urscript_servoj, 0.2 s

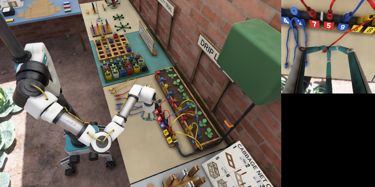R joints 51 35 -63 97 58 -93 159, 592 -164 83, 4 2 -100, -26 -97 -3, 8, tips 0 -14 199, 6 7 198, -5 7 198. Torso joints 427. Base. Camera 436 -760 1156, 10 61 -79, 98 -18 -1
servoj([0.8979, 0.6054, -1.1074, 1.6995, 1.0039, -1.6223, 2.7669])
rq_move(244)
set_thumb([0.000, -0.014, 0.199])
set_index([0.006, 0.007, 0.198])
set_middle([-0.005, 0.007, 0.198])
set_torso([0.427])
set_base([0.000, 0.000, 0.0000])

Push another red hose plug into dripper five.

servoj([0.8945, 0.6644, -1.1085, 1.8796, 0.8752, -1.5690, 2.7527])
rq_move(255)
set_thumb([0.000, 0.003, 0.193])
set_index([-0.006, -0.005, 0.192])
set_middle([0.006, -0.006, 0.192])
set_base([0.000, 0.000, -0.0002])
